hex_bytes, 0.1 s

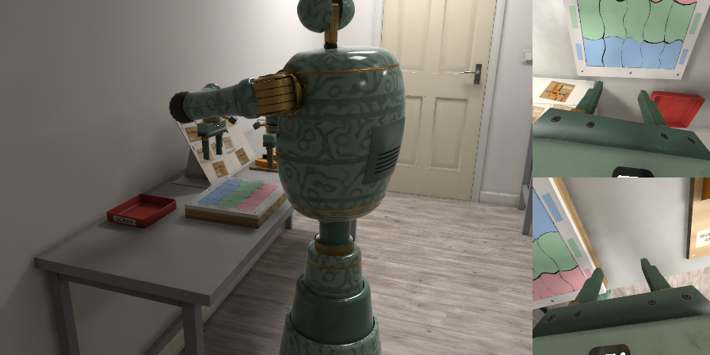R 24 601 1889, 0 100 1, 42 -1 91, 67. L -200 530 1768, -1 100 0, -53 -1 -85, 63. Base. Camera 708, 0 33 94, 100 1 0

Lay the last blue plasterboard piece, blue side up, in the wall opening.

done
